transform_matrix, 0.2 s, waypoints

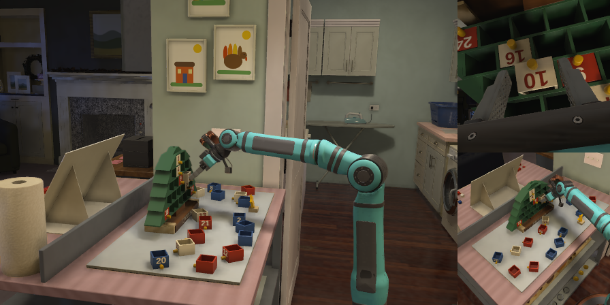R 786 -91 186, 70 8 -71, -12 99 0, 58. Base. Camera 71 1576 638, 31 -93 -19, -95 -32 2
matrix: -0.702 -0.118 0.702 0.786 -0.084 0.993 0.083 -0.091 -0.707 -0.001 -0.707 0.186; gripper: 0.058
base: 0.000 0.000 0.000

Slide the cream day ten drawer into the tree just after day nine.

matrix: -0.703 -0.118 0.701 0.787 -0.085 0.993 0.083 -0.091 -0.706 -0.001 -0.708 0.187; gripper: 0.021
